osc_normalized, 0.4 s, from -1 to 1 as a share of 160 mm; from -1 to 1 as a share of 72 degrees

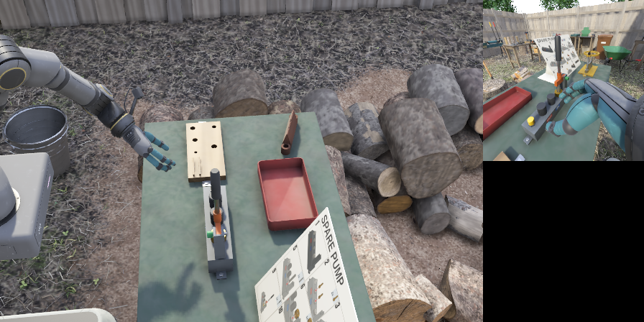R 482 99 192, 70 12 -71, 16 -99 -1, 50, tips 13 8 104, 20 70 105, 5 71 105. Base. Camera 568 -1003 1194, 6 73 -68, 100 -10 -1

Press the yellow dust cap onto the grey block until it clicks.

done
